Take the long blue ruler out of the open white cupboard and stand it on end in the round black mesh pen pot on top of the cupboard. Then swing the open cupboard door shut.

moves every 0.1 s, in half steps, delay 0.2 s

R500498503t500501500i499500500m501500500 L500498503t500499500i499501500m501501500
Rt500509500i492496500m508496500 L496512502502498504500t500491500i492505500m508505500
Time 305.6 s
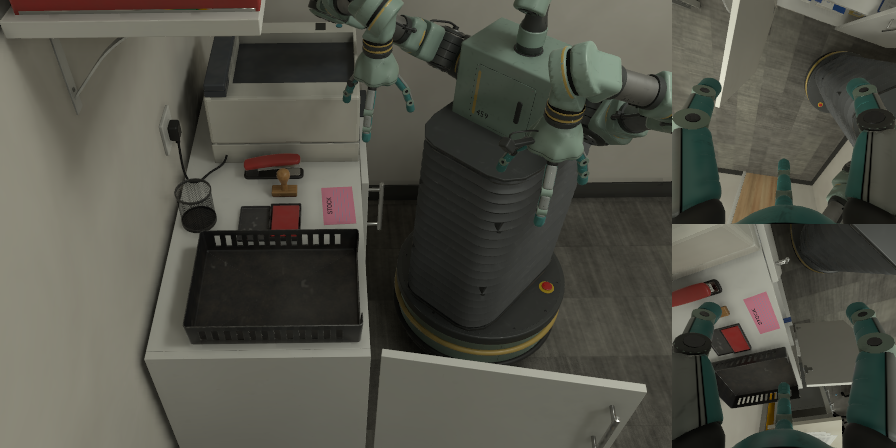C547 R517707531500600500572500430142t500418647i571541647m429541647e495672593 L588693457500600500428500570142t500582647i571459647m429459647e650662474

Rt500512500i490494500m510494500 L487536503504496508500t500488500i490506500m510506500
Rt500511500i491494500m509494500 L476568501508490515500t500489500i490505500m510505500
Rt500508499i491495499m509495499 L467596499513488522500t500492500i490505500m510505500
Rt500506500i491495500m509495500 L462614499515484526500t500494500i490505500m510505500
Rt500505500i491495500m509495500 L460622501517484527500t500495500i490506500m509506500
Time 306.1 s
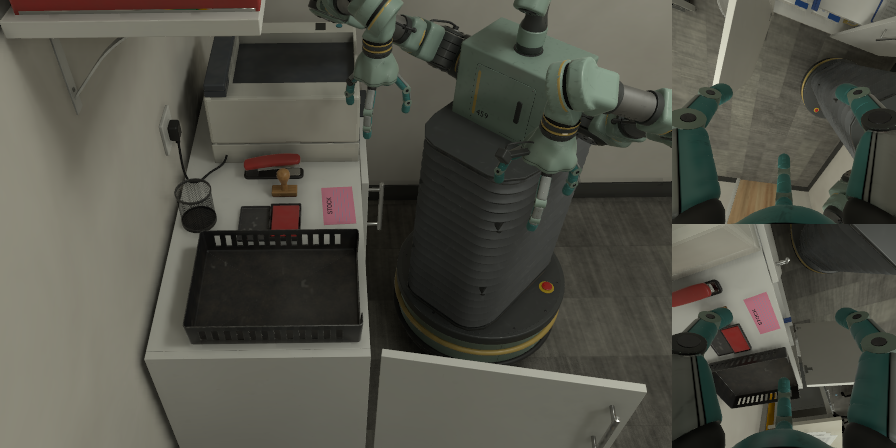C547 R517707531500600500572500430122t500431647i560535647m440535647e495672593 L584701457494600503426494567123t500569647i560465647m440465647e651668470

Rt500506500i490494500m510494500 L459622502517484527500t500495500i491506500m509506500
Rt500507500i490494500m510494500 L459622502518484528500t500493500i490506500m510506500
Rt500508500i490494500m510494500 L458622504517482530500t500492500i490506500m510506500
Rt500508500i490494500m510494500 L459622505516482531500t500491500i490506500m510506500
Rt500508500i490494500m510494500 L460624508514482530500t500492500i490506500m510506500
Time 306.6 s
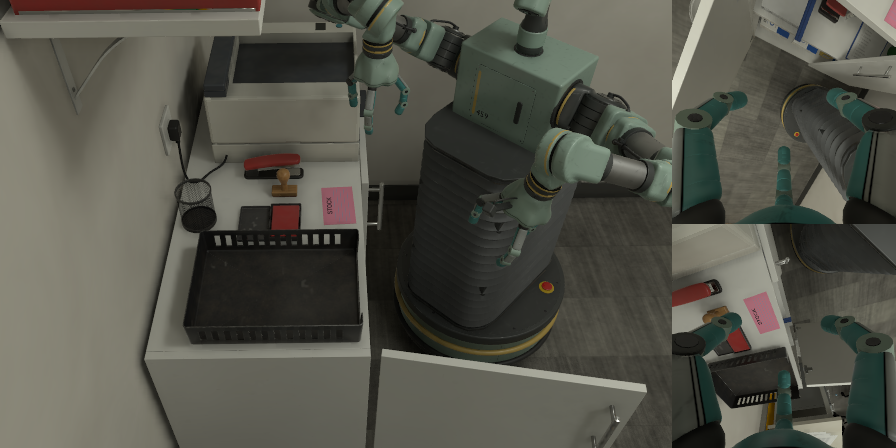C547 R517707531500600500572500430093t500441647i545526647m455526647e495672593 L575729457474596514422471556093t500560647i545474647m455474647e656692458

Rt500508500i490494500m510494500 L460624514513482531500t500492500i490506500m511506500
Rt500508500i489494500m511494500 L460624516513482531500t500492500i489506500m511506500
Rt500511500i491495500m509495500 L461622519513482534500t500489500i489506500m511506500
Rt500512500i495497500m505497500 L459624521512482536500t500488500i489506500m511506500
Rt500512500i497498500m503498500 L460624524512482536500t500488500i489506500m511506500
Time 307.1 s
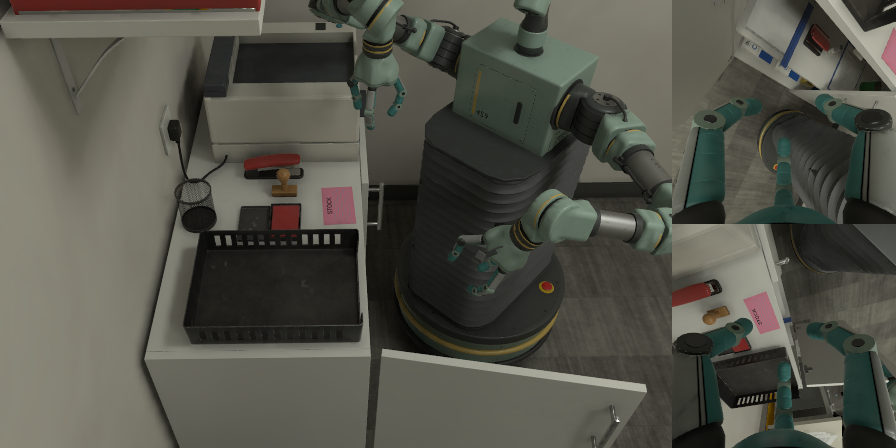C547 R517707531500600500572500430062t500453647i531518647m469518647e495672593 L565756459451585518425448540062t500547647i530483647m470483647e663716454

Rt500502499i498499499m502499499 L460624526509482536500t500487500i495503500m505503500
Rt500508497i487492495m513492495 L462624530509480536500t500487499i495503499m505503499
Rt500505500i499500500m501500500 L462624533509480536500t500487499
Rt500503501i502501501m498501501 L462624536508480538500t500496498i492505497m508505497
Rt500502501 L461624538508480538500t500488495i480511490m520511490
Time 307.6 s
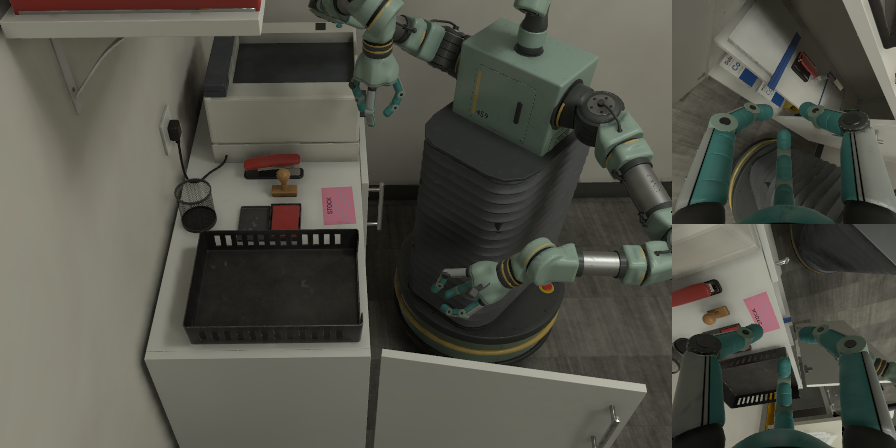C547 R517707531500600500572500430038t500467645i521512645m479512645e495672593 L555784464427567516437426524031t500527647i519489647m481489647e668736457

L461624538508480538500t500498500i497502499m503502499
Rt500501500 L461624540508480538500t500489496i490506494m510506494
L461626540505478538500t500503503i510494505m490494505
L461626540505478538500
L461628540506478536500m490494505
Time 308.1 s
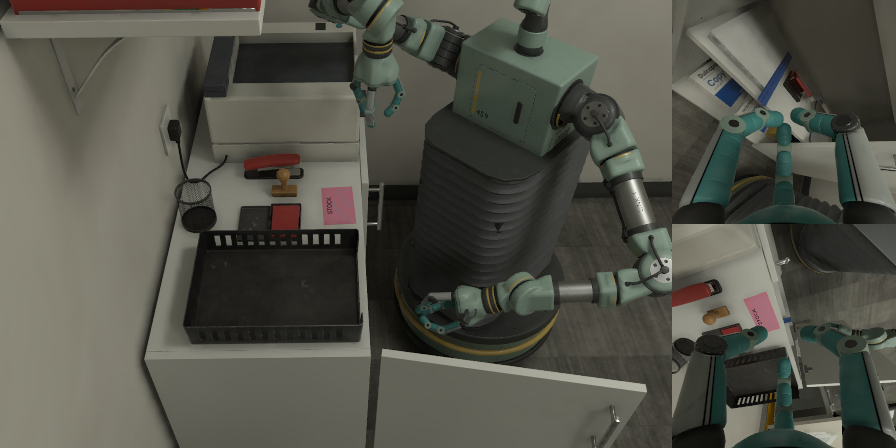C547 R517707531500600500572500430043t500470646i526515647m474515647e495672593 L546810472410543508458410510005t500515643i507496641m493496641e667763466

L465618536506480534500t500502501
L467604533504482529500e443590588
L474580525504484524500e447566570
L481558520503488518500e454546555
L488534514
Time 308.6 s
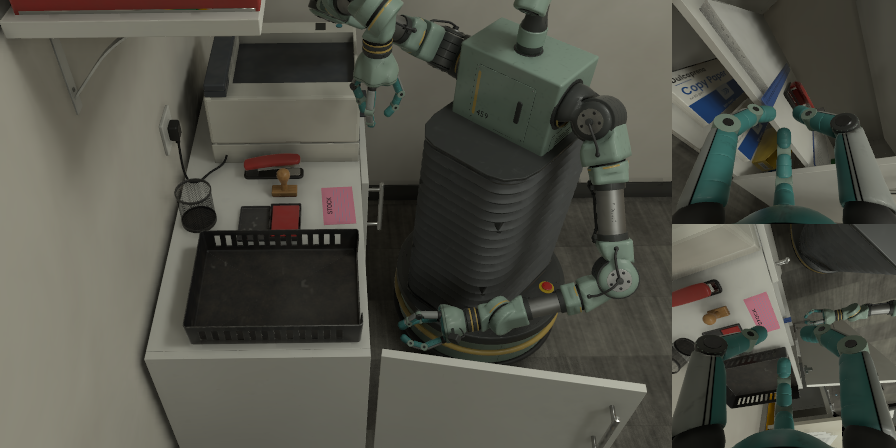C547 R517707531500600500572500430044t500470646i526515647m474515647e495672593 L538835479402518496482402501023t500520646i517490646m483490647e660791487

hold
hold
hold
hold
hold
hold
